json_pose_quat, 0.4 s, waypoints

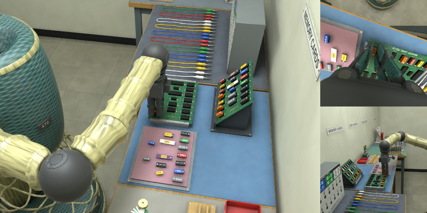R 490 266 53, 0 0 -100, -41 91 0, 16. Camera 989 -457 911, -40 60 -69, 83 55 0
{"arm": {"position": [0.490, 0.266, 0.053], "rotation": [0.001, 0.208, -0.978, -0.001], "gripper": 0.016}}

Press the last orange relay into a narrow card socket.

{"arm": {"position": [0.490, 0.266, 0.061], "rotation": [0.002, 0.204, -0.979, 0.000]}}
